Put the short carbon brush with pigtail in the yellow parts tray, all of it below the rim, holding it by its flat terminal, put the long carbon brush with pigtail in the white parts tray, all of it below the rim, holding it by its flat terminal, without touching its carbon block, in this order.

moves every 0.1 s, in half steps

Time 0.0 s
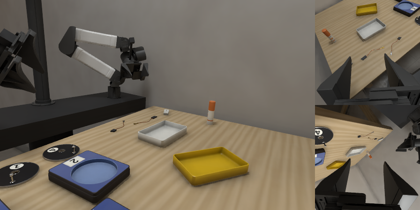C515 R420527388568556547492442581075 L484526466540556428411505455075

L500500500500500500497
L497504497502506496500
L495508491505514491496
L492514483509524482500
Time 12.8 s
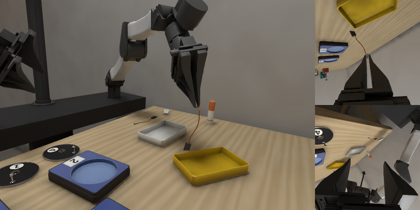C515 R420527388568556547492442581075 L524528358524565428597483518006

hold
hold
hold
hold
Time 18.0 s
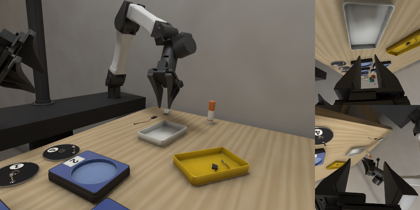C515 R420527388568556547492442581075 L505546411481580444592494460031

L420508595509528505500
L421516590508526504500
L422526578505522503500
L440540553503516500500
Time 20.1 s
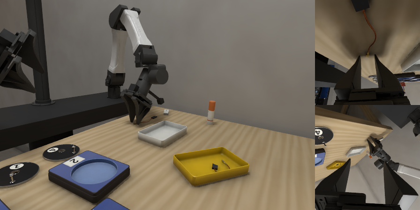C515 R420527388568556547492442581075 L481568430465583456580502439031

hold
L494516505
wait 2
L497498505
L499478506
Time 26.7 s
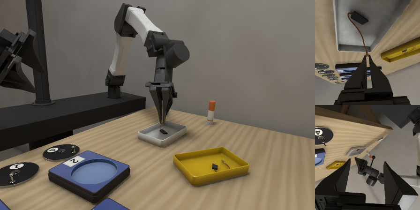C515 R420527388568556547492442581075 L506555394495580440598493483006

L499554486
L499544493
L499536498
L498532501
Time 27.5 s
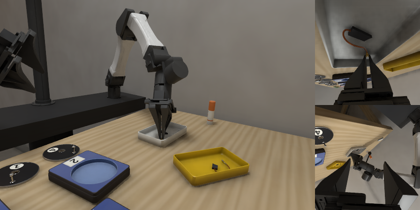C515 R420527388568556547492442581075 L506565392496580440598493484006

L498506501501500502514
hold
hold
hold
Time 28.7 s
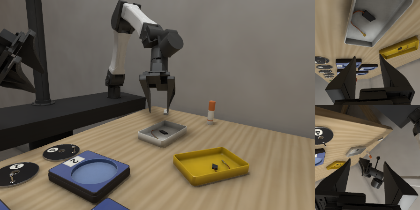C515 R420527388568556547492442581075 L503544401502579439600494495056

L461446560501474504504
L462462549503482503500
L469470538503488503500
L480482523
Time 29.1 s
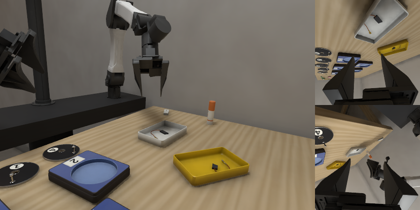C515 R420527388568556547492442581075 L496535411508580440600496509060

L492492512
hold
hold
hold
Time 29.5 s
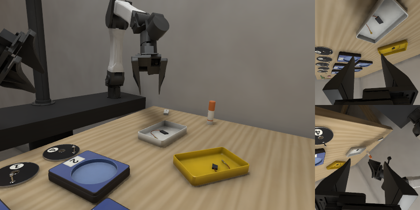C515 R420527388568556547492442581075 L495534412509580440599496510060

hold
hold
hold
hold
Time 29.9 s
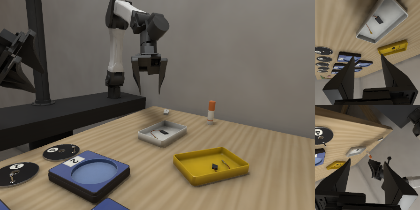C515 R420527388568556547492442581075 L495534412509580440599496510060

done
